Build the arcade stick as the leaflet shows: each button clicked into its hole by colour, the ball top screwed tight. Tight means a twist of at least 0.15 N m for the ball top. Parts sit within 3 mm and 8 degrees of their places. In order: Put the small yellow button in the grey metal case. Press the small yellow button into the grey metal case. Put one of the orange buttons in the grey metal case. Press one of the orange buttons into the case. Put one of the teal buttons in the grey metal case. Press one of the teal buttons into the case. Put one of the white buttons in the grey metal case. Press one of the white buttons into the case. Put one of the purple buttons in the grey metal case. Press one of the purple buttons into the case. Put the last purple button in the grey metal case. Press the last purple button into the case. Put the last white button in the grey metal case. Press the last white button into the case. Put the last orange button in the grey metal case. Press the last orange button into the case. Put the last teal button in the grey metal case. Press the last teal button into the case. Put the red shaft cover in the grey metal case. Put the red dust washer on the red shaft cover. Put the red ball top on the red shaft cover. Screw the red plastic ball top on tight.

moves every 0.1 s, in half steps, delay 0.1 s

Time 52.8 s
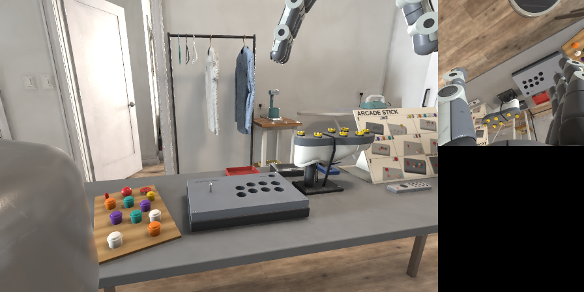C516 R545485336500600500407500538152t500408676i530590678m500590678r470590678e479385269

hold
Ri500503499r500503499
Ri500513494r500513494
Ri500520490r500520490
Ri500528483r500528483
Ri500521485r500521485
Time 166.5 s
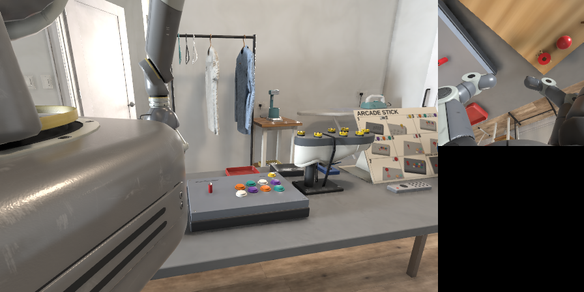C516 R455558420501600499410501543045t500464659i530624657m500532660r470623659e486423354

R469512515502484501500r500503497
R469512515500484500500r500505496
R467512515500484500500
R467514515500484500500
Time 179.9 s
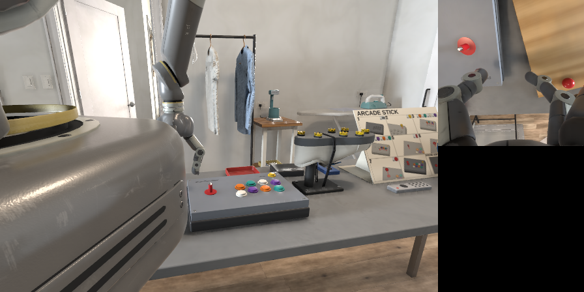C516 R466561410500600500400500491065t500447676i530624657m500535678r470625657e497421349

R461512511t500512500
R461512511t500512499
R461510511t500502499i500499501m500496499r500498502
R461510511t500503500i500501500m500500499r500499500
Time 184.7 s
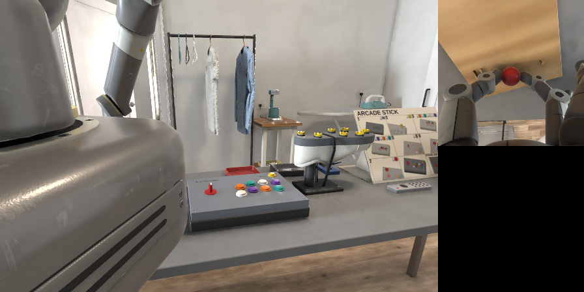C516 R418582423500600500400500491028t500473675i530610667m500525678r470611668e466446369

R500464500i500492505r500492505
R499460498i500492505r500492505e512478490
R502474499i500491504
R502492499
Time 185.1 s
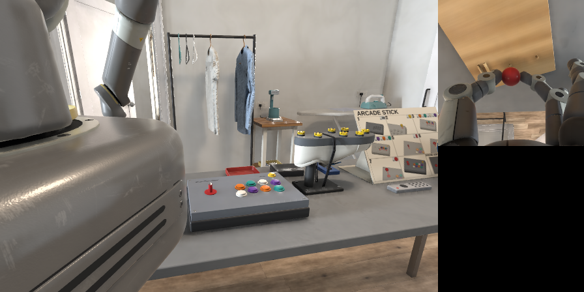C516 R418575423500600500400500491028t500473675i530602673m500525678r470602673e468441367

Ri500495502r500499500
hold
R504496499
R519478495500498500500r500498501
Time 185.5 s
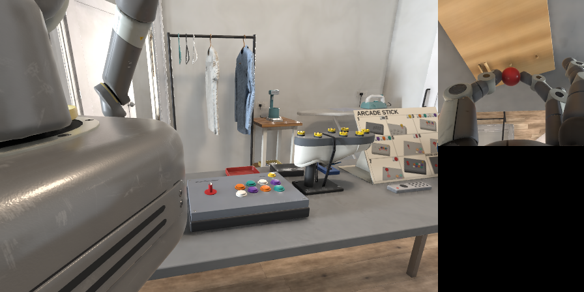C516 R418574423500600500400500491028t500473675i530595676m500525678r470599675e468441367

R540462489
R565458482500492500500
R584466474500486500500
R594476474500484500500
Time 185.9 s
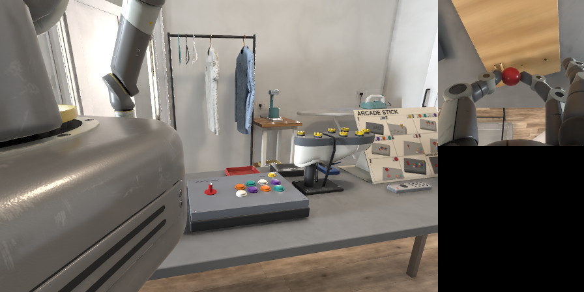C516 R429567420500600500401500486028t500473675i530595676m500525678r470597676e475434363

R598480473498484501500
R600474470498484501500
R598464473500484500500
R598460473499482498500
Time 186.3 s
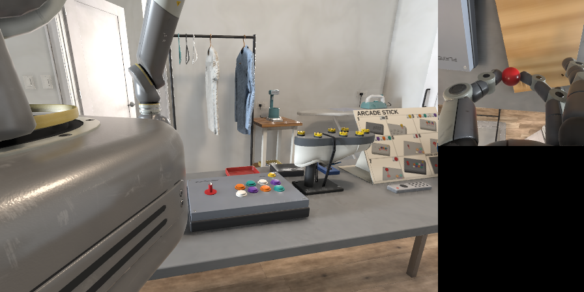C516 R451561414499600501403500474028t500473675i530595676m500524678r470597676e489425355

R598462471498482499500
R600468472498484501500e560476446
R598472473498484501500e558482447
R594478474499486498500e547486452
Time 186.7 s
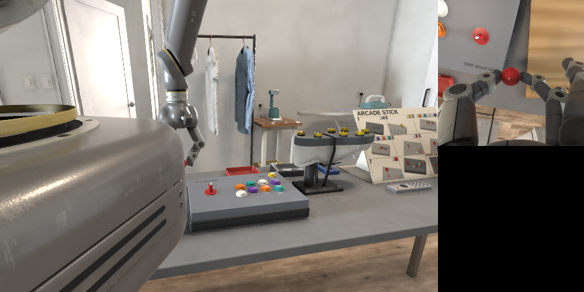C516 R470554408500600501407500462028t500473675i530595676m500524678r470597676e502418343

R585488476499490498500e539490460
R567506481498494501500e531500477
R550520486e523508492
R527518492e512508499
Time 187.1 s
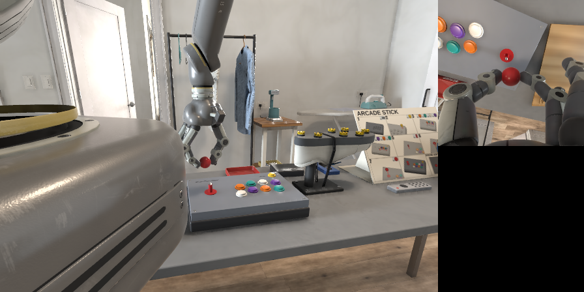C516 R490552403499600500411499454028t500473675i530595676m500524678r470597676e511416334

Re504502499
hold
hold
R500522500
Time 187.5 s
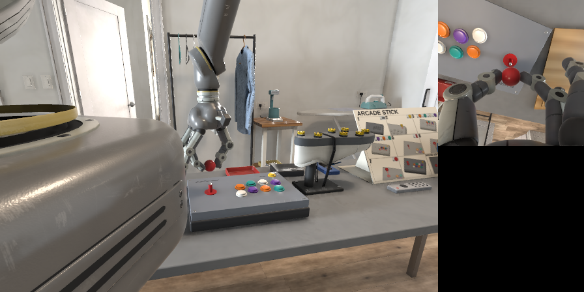C516 R492554402499600500411499455028t500473675i530595676m500524678r470597676e513417334

R500542500
R501542502
R500530500
R499518498501500498500
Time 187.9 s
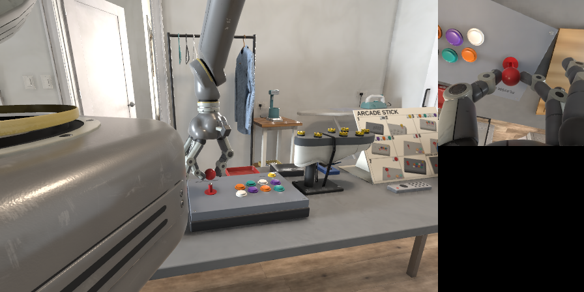C516 R492561402499600499411499455028t500473675i530595676m500524678r470597676e513421337

R502512499
R501508502
R500506500
hold
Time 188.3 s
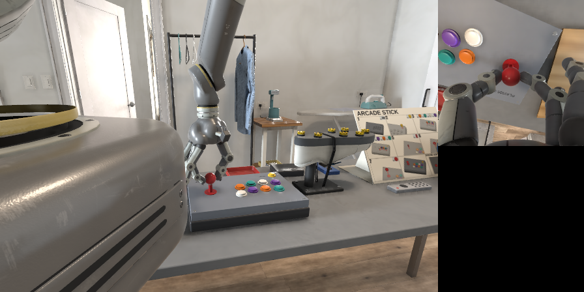C516 R492564402500600500411500455028t500473675i530595676m500525678r470597676e513422339

hold
R500502500500544500500
R500502500500590500500
R500502500500604500500
